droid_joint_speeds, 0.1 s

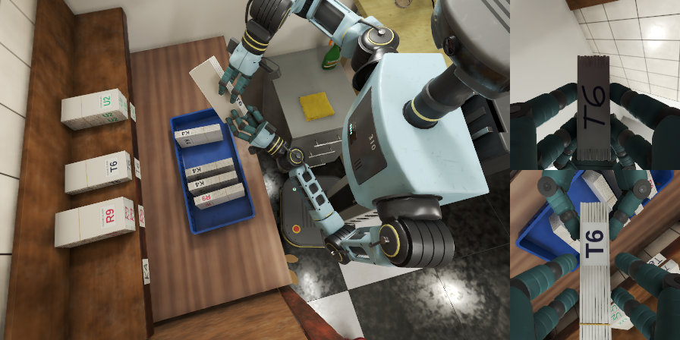R joints 82 58 -54 128 85 -93 1, 446 -161 332, 44 23 -87, 33 86 39, 33, tips 18 -24 131, 19 25 132, -19 23 131, -19 -25 130. L joints 4 4 -56 109 -96 -24 -21, 441 -129 265, 79 -49 36, 36 85 38, 20, tips 19 17 130, 19 -20 131, -19 -19 131, -19 18 130. Torso joints 703. Base. Camera 374 262 857, 1 -34 -94, -100 -1 0

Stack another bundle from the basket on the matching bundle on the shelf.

[0.03, 0.05, 0.11, 0.03, 0.13, -0.01, 0.33, 0.69, 0.000, 0.000, 0.000, 0.000, 0.000, 0.000, 0.000, 0.000, 0.000, 0.000, 0.000, 0.000, 0.13, -0.03, 0.05, -0.13, -0.02, -0.08, 0.39, 0.95, 0.000, 0.000, 0.000, 0.000, 0.000, 0.000, 0.000, 0.000, 0.000, 0.000, 0.000, 0.000, -0.001, 0.000, 0.000, 0.00]
